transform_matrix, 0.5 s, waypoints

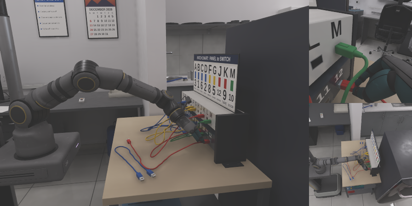R 685 -69 71, 61 1 -79, 1 -100 -1, 0, tips 9 34 103, 13 49 105, 6 37 57. Base. Camera 433 -774 394, 10 97 -23, 99 -11 -3
matrix: 0.793 0.005 0.609 0.685 0.000 -1.000 0.009 -0.069 0.609 -0.007 -0.793 0.071; gripper: 0.000; thumb: 0.009 0.034 0.103; index: 0.013 0.049 0.105; middle: 0.006 0.037 0.057
base: 0.000 0.000 0.000

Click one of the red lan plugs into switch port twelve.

matrix: 0.794 0.012 0.608 0.687 0.005 -1.000 0.012 -0.067 0.608 -0.007 -0.794 0.069; thumb: 0.013 0.040 0.102; index: 0.014 0.042 0.103; middle: 0.006 0.037 0.058
